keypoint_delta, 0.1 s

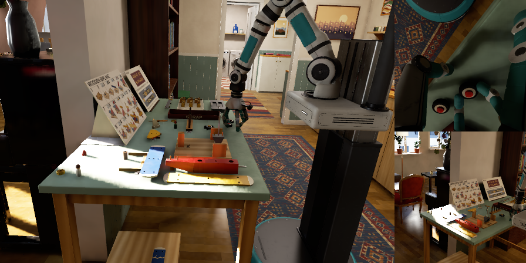R 212 442 1364, 0 100 0, -96 0 28, 53, tips 0 -31 143, 107 -35 134, 24 28 145, -23 28 145, -107 -35 135. Base. Camera 455, 1 34 94, 100 -4 0

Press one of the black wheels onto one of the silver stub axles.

R500501500493499502510500497t500498501m496499500r504499500l499499499 B500500500
